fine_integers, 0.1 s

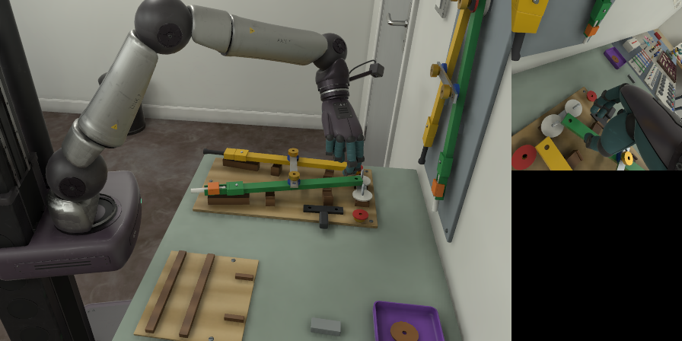R 617 -7 89, 1 0 -100, 8 -100 0, 34, tips 15 22 124, 24 71 125, 6 72 126, -10 40 66, -21 39 60. Base. Camera 335 -785 593, 9 83 -54, 99 -12 -1
61661,-736,8946,-31363,-1264,-93,3415,1491,2236,12408,2361,7118,12519,638,7183,12558,-1001,4009,6606,-2144,3900,5974,0,0,0

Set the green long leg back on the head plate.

61486,-415,6562,-31379,193,30,3445,1505,2229,12388,2361,7129,12519,639,7181,12477,-1003,4008,6611,-2122,3903,5986,-14,-3,1
